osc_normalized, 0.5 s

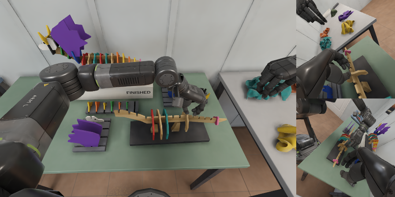R 494 -298 1066, -2 5 -100, -29 96 5, 13, tips 15 33 124, 24 61 126, 6 61 125, -10 40 66, -22 39 60. L 436 -67 961, 2 -5 -100, -29 96 -6, 12, tips 15 -34 124, 24 -61 125, 6 -60 125, -10 -41 66, -21 -39 60. Base. Head 14 46. Camera 84 18 1400, 65 16 -74, 24 -97 -1

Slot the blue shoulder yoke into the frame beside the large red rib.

[-0.002, 0.001, 0.001, 0.000, 0.000, 0.000, 0.73, 0.000, 0.000, 0.000, 0.000, 0.000, 0.000, 0.000, 0.000, 0.000, 0.000, 0.000, 0.000, 0.000, 0.000, 0.000, 0.211, 0.076, 0.074, -0.003, 0.005, 0.413, 0.73, -0.002, -0.006, 0.001, 0.000, 0.000, 0.000, 0.000, 0.000, 0.000, 0.000, 0.000, 0.000, 0.000, 0.000, 0.000, 0.000, 0.000, 0.000, 0.000, 0.000]
